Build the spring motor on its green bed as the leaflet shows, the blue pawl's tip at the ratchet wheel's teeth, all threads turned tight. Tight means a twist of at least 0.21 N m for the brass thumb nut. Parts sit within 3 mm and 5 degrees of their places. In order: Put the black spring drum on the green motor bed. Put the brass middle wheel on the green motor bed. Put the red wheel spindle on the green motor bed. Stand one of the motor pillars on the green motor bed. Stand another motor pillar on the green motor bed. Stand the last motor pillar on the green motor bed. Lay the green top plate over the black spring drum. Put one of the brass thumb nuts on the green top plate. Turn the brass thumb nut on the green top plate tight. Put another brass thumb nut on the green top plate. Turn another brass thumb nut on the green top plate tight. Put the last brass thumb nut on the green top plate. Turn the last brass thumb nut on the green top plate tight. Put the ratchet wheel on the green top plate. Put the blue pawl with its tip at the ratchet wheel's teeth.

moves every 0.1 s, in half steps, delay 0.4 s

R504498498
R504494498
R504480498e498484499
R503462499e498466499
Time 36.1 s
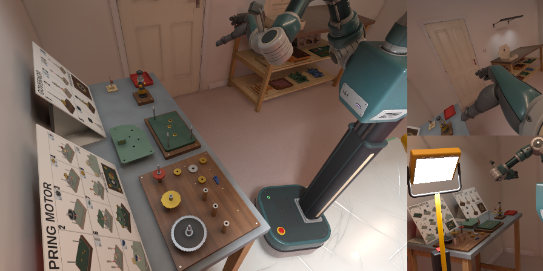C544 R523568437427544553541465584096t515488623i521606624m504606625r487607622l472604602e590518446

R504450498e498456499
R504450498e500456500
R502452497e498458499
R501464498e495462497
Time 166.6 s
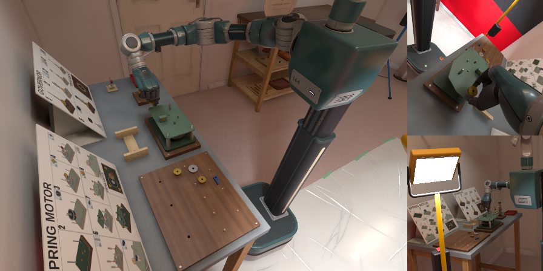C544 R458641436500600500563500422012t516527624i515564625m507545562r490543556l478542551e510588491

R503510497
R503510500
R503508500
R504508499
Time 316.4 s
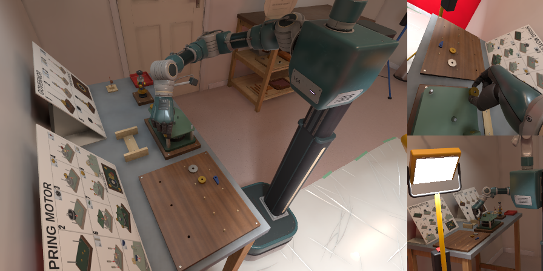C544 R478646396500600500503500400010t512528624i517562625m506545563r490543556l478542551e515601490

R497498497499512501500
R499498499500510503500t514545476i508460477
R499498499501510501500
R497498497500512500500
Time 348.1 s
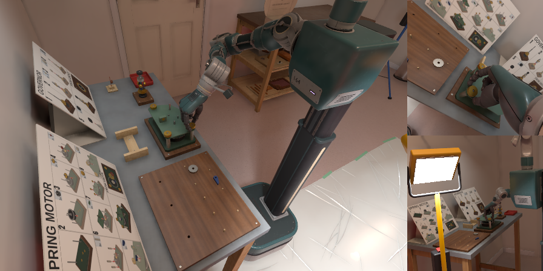C544 R498646409501600500414501448010t499529624i532563626m507545567r490542559l478541554e529607503

Rt512508498
Rt513510497i493490495
Rt513511497i492489495
Rt514512496i492489495
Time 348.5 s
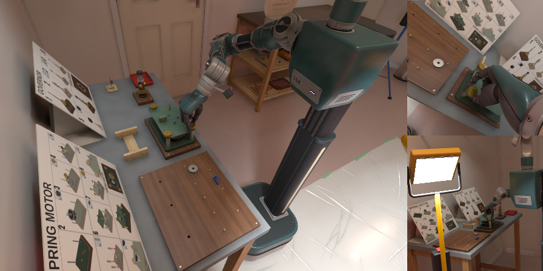C544 R498646409501600500414501448003t502534624i530559626m507545569r490542560l478541555e529607503

Rt513513496i494487495
Ri496486495
Rt509515496i498486496
R504498496t504498500i498502500
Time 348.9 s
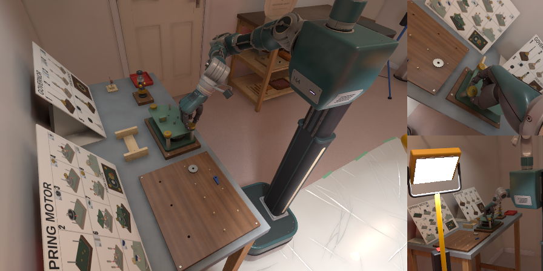C544 R498646409501600500414501448008t507530624i524562626m507545569r490543561l478541555e529607503

Rt502495499i499505500
Rt500495500i500504500
Rt494498500i506502500
Rt487502500i513498500
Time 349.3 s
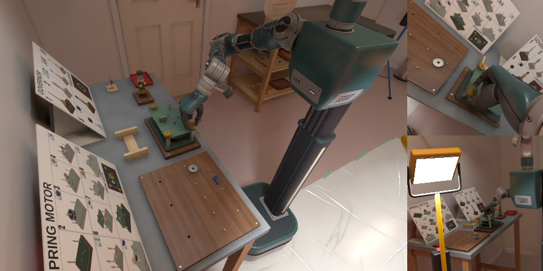C544 R498646409501600500414501448012t516527625i515564626m507545569r490543561l478541555e529607503

Rt483507500i516494500
Rt487509500i512492500
Rt497510500i504491499
Rt506513499i495488497
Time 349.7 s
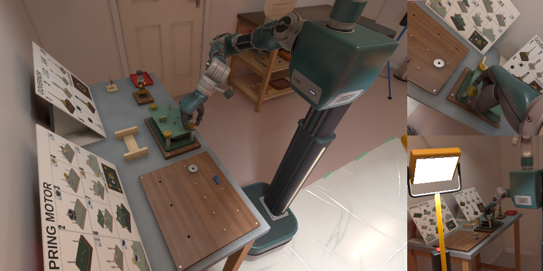C544 R499646408501600500415501448019t516523625i516568626m507545569r490543561l478541555e529608503

Rt511514498i492486496
Rt512509499i493489497
Rt512508499i494490497
Rt512508498i493490496
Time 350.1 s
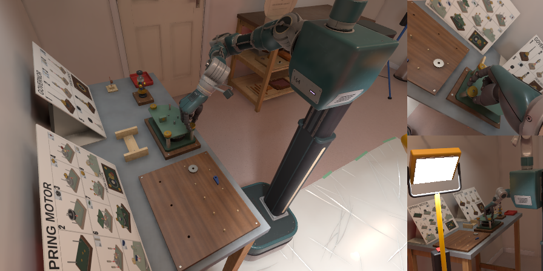C544 R498646408501600500414501448005t500532625i532559626m507545569r490543561l478541555e529608503

Rt513509497i493490495m500500501
Rt513511497i493490495
Rt513512496i493489495
Rt513513496i494488496
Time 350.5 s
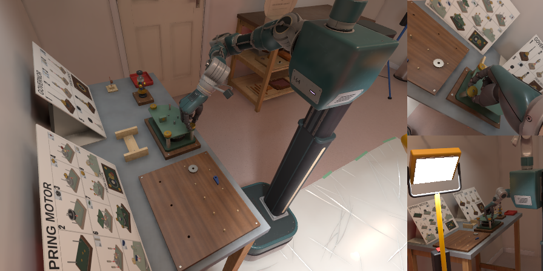C544 R498646408501600500414501448005t503532625i528559626m507545569r490543561l478541555e529608503

Rt512514496i495487496
Rt510515496
Rt504500500i497501500
Rt502497500i498504500
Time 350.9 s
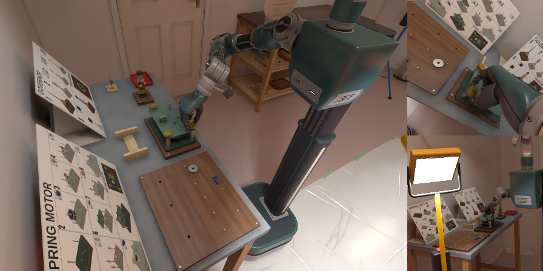C544 R498646409501600500414501448011t509528625i521563626m507545570r490543561l478541555e529607503

Rt501496499i499505499
Rt497497499i503503499
Rt489500500i510500500
Rt483505500i515495500
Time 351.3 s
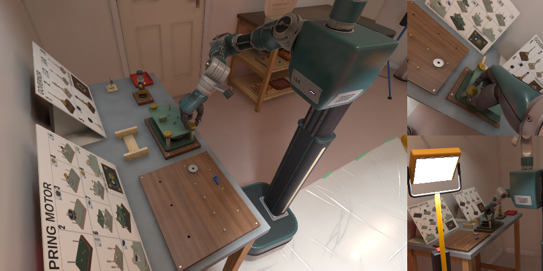C544 R498646409501600500414501448014t516526625i515565626m507545570r490543561l478541555e529607503

Rt484508500i515493500
Rt493509500i508491500
Rt503511499i498489498
Rt510514499i492486497
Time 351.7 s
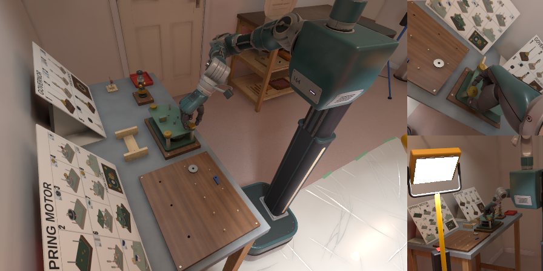C544 R498646408501600500415501448018t510523625i521568626m507545570r490543561l478541555e529608503

Rt512510499
Rt512508500
Rt513508499i494490496
Rt513509498i493490496
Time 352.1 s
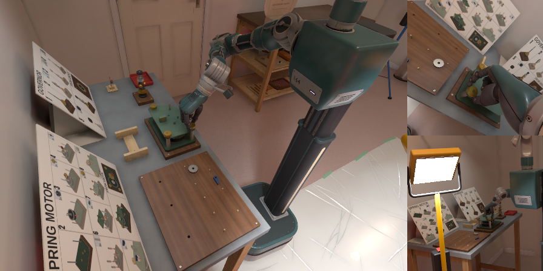C544 R498646408501600500414501448005t500532625i532559626m507545570r490543561l478541555e529608503

Rt513510497i492490495
Rt514511496i492489495
Rt514512496i493488495
Ri494487495
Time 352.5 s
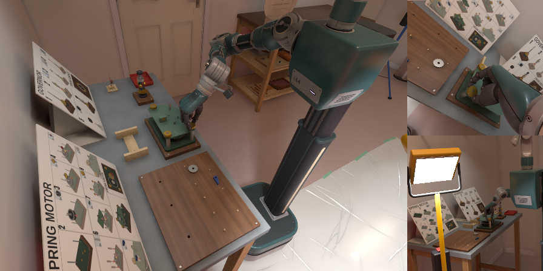C544 R498646409501600500414501448005t503532625i529559626m507545570r490543561l478541555e529607503

Rt510515495
Rt504500500i496501500
Rt503498499i498503500
Rt502496500i499505500
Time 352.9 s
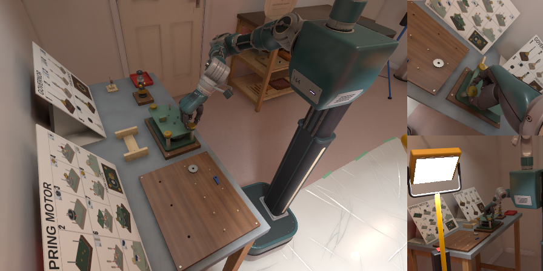C544 R498646409501600500414501448012t512527625i520563626m507545570r490543561l478541555e529608503

Rt499497500i501504500
Rt492499500i507502500
Rt485503500i514497500
Rt483507500i516493500
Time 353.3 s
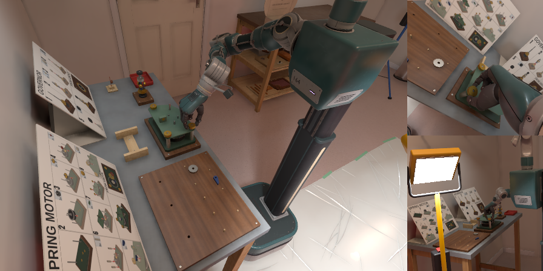C544 R498646409501600500415501448015t517525625i515566626m507545570r490543561l478541555e529608503

Rt489509500i511492500
Rt499511499i502490498
Rt508513499i494487497
Rt511514498i491486496
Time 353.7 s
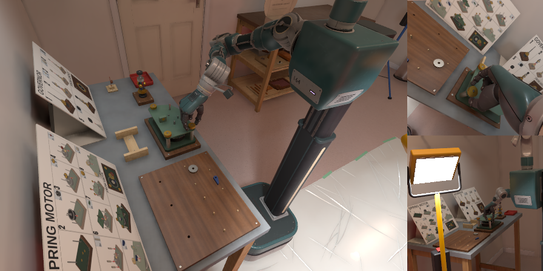C544 R498646408501600500415501448017t507524625i525567626m507545570r490543561l478541555e529608503

Rt512508499i493490497
Rt512508499
Rt513508499i494490496
Rt513509497i493490495
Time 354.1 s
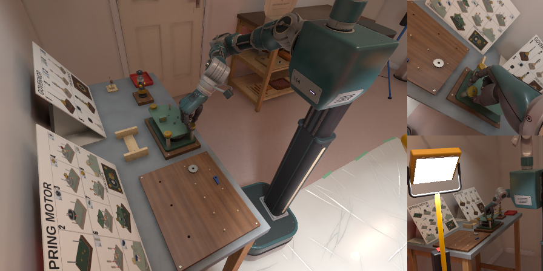C544 R498646409501600500414501448003t501534624i531558625m507545570r490543561l478541555e529608503

R504500499t514510497i492490495
Rt514511496i492489495
Rt513513496i493488495
Rt511515496i495487496
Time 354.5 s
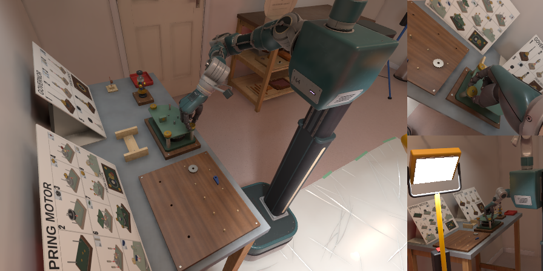C544 R498646409501600500414501448006t503531625i528560626m507545570r490543561l478541555e529607503

hold
Rt503499499i498502500
Rt501496499i499504500
Rt500495500i500505500
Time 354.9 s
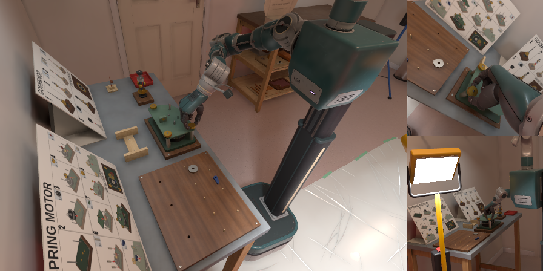C544 R498646409501600500415501448012t513527625i518564626m507545570r490543561l478541555e529607503

Rt495497500i505503500
Rt488501500i512499500
Rt484506500i516494500
Rt485508500i513492500
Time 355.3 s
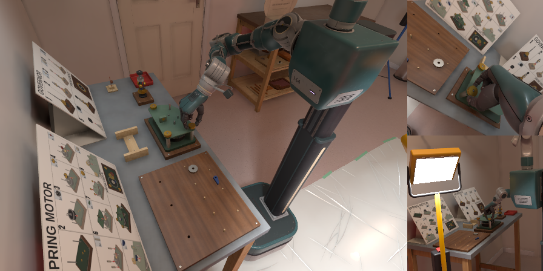C544 R498646409501600500415501448016t517525624i515567626m507545570r490543561l478541555e529608503

Rt494510500i505491499
Rt504512499i496488498
Rt511514498i492486496
Rt513509499i493489497
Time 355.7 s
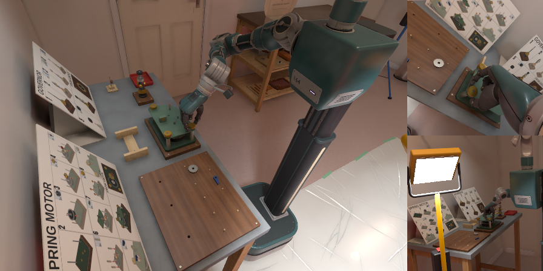C544 R498646408501600500415501448014t504526624i529565626m507545570r490543561l478541555e529608503

hold
Rt512508499i493490496
Rt512509498
Rt512510497i492489495
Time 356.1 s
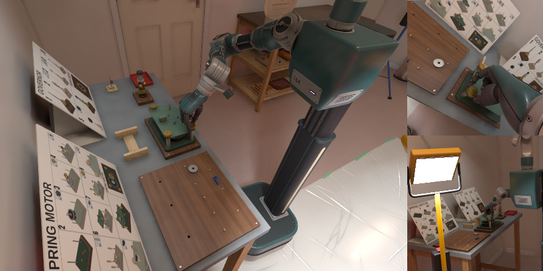C544 R498646408501600500414501448002t501534624i530558626m507545570r490543561l478541555e529608503

Rt513511496i493489495
Rt513513496i493488495
Rt512514495i495487495
hold
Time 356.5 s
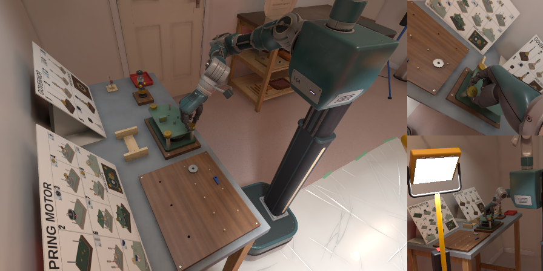C544 R498646409501600500414501448008t506530625i526561626m507545570r490543561l478541555e529607503

Rt504500500i497501500
Rt502497500i498504500
Rt502496500i499505500
Rt498497500i502504500
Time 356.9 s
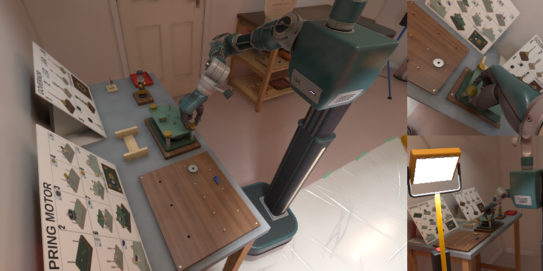C544 R498646409501600500414501448012t515527625i517564626m507545570r490543561l478541555e529607503

R501500499t490499500i509501500
Rt484504500i515496500
Rt483508500i515492500
Rt491509499i509491499
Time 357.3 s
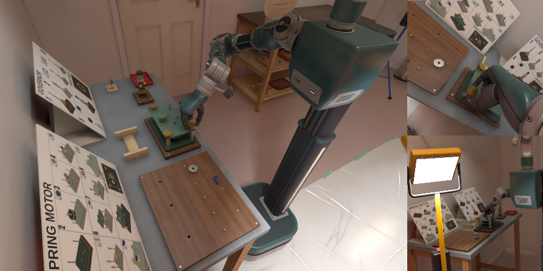C544 R499646408501600500415501448017t518524625i515568626m507545570r490543561l478541555e529608503

Rt501511499i500489498
Rt509513499i493487497
Rt511513498i492487496
Rt512508499i493490497
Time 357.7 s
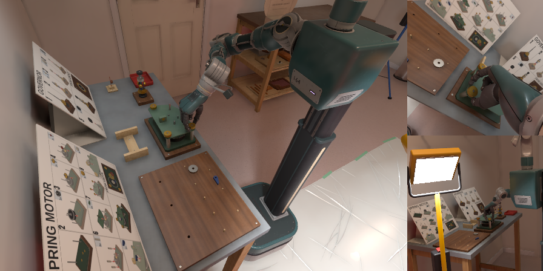C544 R498646408501600500414501448012t500528625i531564626m507545570r490543561l478541555e529608503

hold
Rt513508498i493491496
Rt513510497i493490495
Rt513511496i492490495
